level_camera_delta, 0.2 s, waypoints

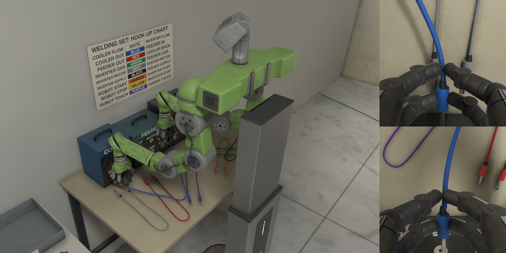R -119 1027 1492, 2 100 0, -66 1 -75, 0, tips 19 -8 147, 18 7 147, -18 13 145, -18 -12 145. L -329 1164 1308, 1 100 0, -67 0 -75, 0, tips 19 8 148, 18 -8 147, -18 -12 144, -18 13 144. Base. Camera 1227, 0 53 85, 100 -1 0

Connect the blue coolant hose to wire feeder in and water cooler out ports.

R470526468500501502500t500531480i500459469m500464478r500535478 L499499501500500501499t500469479i500542470m500533480r500466479
